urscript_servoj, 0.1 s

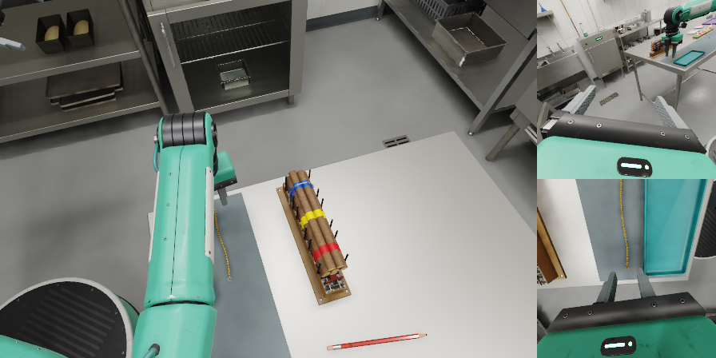R joints -32 98 37 113 -83 91 162, 462 -498 907, 0 -1 -100, -71 71 -1, 36. L joints 52 5 -8 98 76 -88 127, 648 28 1076, 20 -95 -25, -91 -8 -41, 110. Torso joints 499. Camera 199 -746 1518, 49 22 -84, 38 -93 -3
servoj([-0.5621, 1.7077, 0.6397, 1.9636, -1.4506, 1.5926, 2.8288]) # right
rq_move(172) # right
servoj([0.9039, 0.0858, -0.1414, 1.7035, 1.3348, -1.5351, 2.2118]) # left
rq_move(0) # left
set_torso([0.499])

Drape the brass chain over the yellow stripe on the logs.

servoj([-0.5643, 1.7033, 0.6374, 1.9600, -1.4434, 1.5856, 2.8315]) # right
rq_move(179) # right
